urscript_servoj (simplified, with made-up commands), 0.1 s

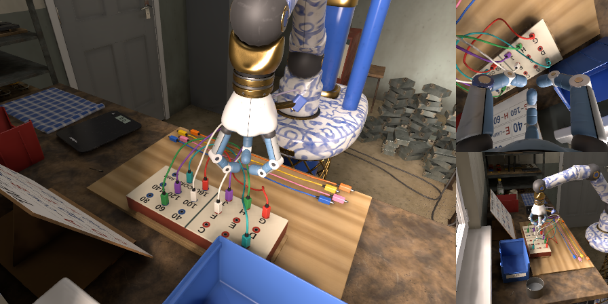R joints -11 35 -3 70 2 75 -17, 598 84 197, 1 -1 -100, 91 42 0, 18, tips 0 -18 133, 14 8 133, -15 8 132. Torso joints 576. Base. Camera 968 264 521, -71 -41 -58, -52 85 3
servoj([-0.1937, 0.6023, -0.0600, 1.2198, 0.0271, 1.3152, -0.2938])
rq_move(222)
set_thumb([0.000, -0.018, 0.133])
set_index([0.014, 0.008, 0.133])
set_middle([-0.015, 0.008, 0.132])
set_torso([0.576])
set_base([0.000, 0.000, 0.0000])

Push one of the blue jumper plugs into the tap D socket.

servoj([-0.1910, 0.5993, -0.0583, 1.1653, 0.0280, 1.3761, -0.2936])
rq_move(223)
set_thumb([0.000, -0.018, 0.132])
set_index([0.014, 0.008, 0.132])
set_base([0.000, 0.000, 0.0001])
